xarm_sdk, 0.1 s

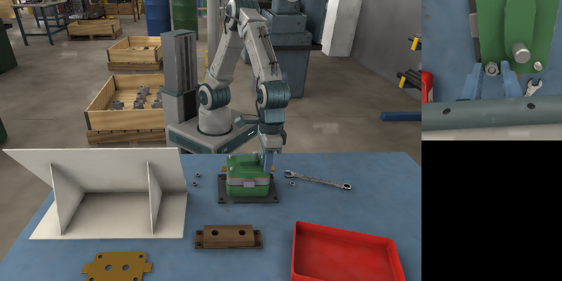R 479 -250 120, 0 0 -100, -69 72 0, 24. Base. Camera 837 -902 635, -57 64 -51, 75 66 -1
arm.set_servo_cartesian([479.4, -249.6, 120.4, 179.9, -0.1, -136.4])
arm.set_gripper_position(186)
base.move(0.0, 0.0, 0.0)

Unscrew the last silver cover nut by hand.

arm.set_servo_cartesian([479.3, -249.6, 120.2, 180.1, -0.2, -166.9])
